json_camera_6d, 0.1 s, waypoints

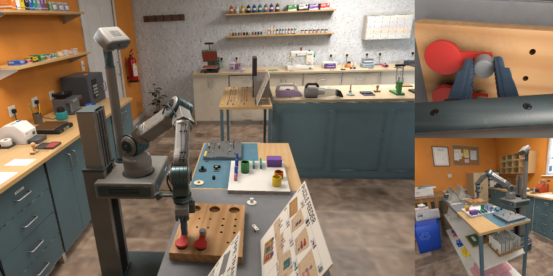R -87 343 1243, 4 94 35, -1 -35 94, 24. Base. Camera 814, -4 -94 -34
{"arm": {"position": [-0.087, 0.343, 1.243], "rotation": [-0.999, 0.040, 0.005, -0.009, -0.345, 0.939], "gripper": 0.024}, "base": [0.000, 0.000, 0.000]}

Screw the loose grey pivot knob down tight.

{"arm": {"position": [-0.087, 0.343, 1.243], "rotation": [-0.993, 0.075, -0.096, -0.116, -0.340, 0.933], "gripper": 0.014}, "base": [0.000, 0.000, -0.001]}
